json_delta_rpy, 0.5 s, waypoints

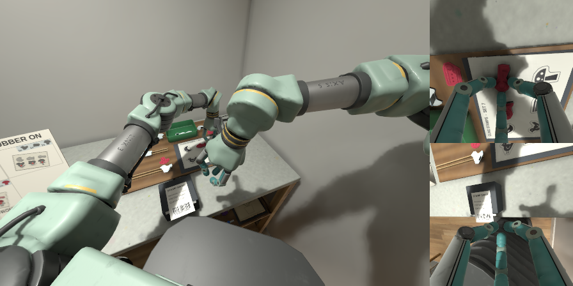R 335 100 201, -1 33 -95, 4 -94 -33, 13, tips 0 -15 147, 12 7 147, -12 7 147. L 665 199 28, 0 -1 -100, -44 -90 1, 24, tips 0 22 146, 17 -10 146, -17 -9 145. Base. Camera 107 24 539, 71 21 -67, 28 -96 0

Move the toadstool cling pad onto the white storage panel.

{"right": {"position": {"x": 0.1, "y": 0.0, "z": 0.0}, "thumb": {"thumb_x": 0.0, "thumb_y": -0.6, "thumb_z": 0.3}, "index": {"index_x": 0.8, "index_y": 0.6, "index_z": 0.0}, "middle": {"middle_x": 0.1, "middle_y": 0.0, "middle_z": 0.0}}, "left": {"position": {"x": -0.1, "y": 1.8, "z": 31.7}, "rotation": {"roll": 0.1, "pitch": -0.1, "yaw": 0.0}, "grip": 0.14, "thumb": {"thumb_x": 0.0, "thumb_y": -5.1, "thumb_z": 0.8}, "index": {"index_x": -4.7, "index_y": 1.8, "index_z": 1.1}, "middle": {"middle_x": 3.7, "middle_y": 2.1, "middle_z": 1.8}}, "base": {"forward": 0.0, "left": 0.1, "turn_left": 0.0}}
